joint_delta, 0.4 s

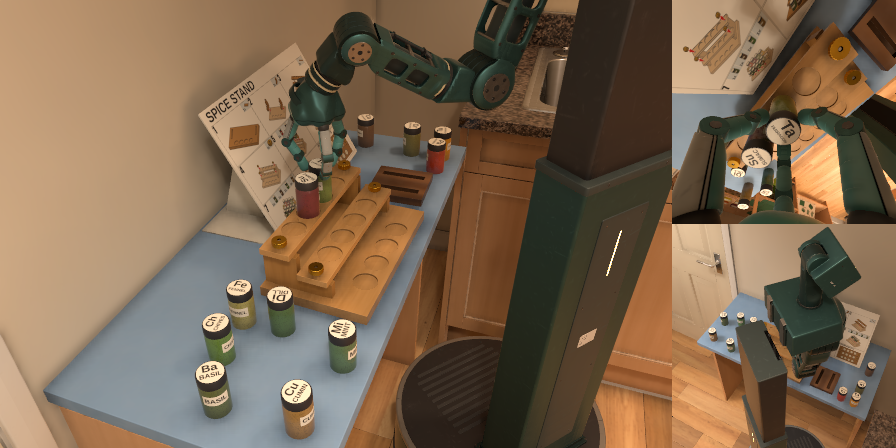R joints -81 12 109 -21 -86 -151, 179 395 169, 0 -1 -100, -67 -74 1, 40, tips 0 -29 152, 24 14 153, -25 15 152. Torso joints 829. Base. Camera -648 801 680, 73 -38 -57, -48 -88 -3

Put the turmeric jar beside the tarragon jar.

R500525542500438477508t500496500i504502500m497502500 B500500500
